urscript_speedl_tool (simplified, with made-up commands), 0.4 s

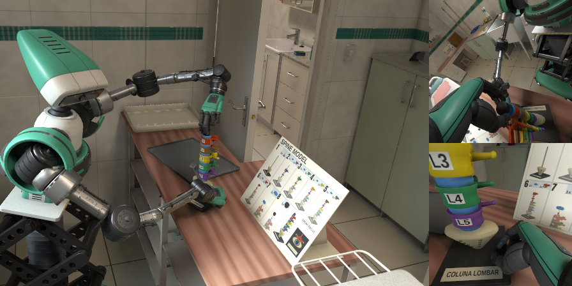R 45 934 1496, -26 81 53, 88 -2 47, 2, tips 21 34 123, 17 59 122, 6 44 73, -10 41 65, -21 39 58. L 17 647 1543, 0 100 -1, 31 1 95, 24, tips 16 -27 124, 23 -65 125, 6 -66 125, -10 -42 56, -22 -42 51. Base. Camera 958, 3 41 91, 100 -7 0

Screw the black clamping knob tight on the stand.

right: speedl(in_tool([0.000, 0.000, 0.000, 0.00, 0.00, 0.00]), a=5)
right: rq_move(222)
right: set_thumb([0.000, 0.000, 0.000])
right: set_index([0.000, 0.000, 0.000])
right: set_middle([0.000, 0.000, 0.000])
right: set_ring([0.000, 0.000, 0.000])
right: set_little([0.000, 0.000, 0.000])
left: speedl(in_tool([0.000, 0.000, -0.001, 0.00, -0.01, -0.55]), a=5)
left: rq_move(176)
left: set_thumb([0.000, 0.022, 0.003])
left: set_index([0.002, -0.016, 0.002])
left: set_middle([-0.001, -0.014, 0.002])
left: set_ring([0.000, 0.000, 0.000])
left: set_little([0.000, 0.000, 0.000])
set_base([0.000, 0.000, 0.000])
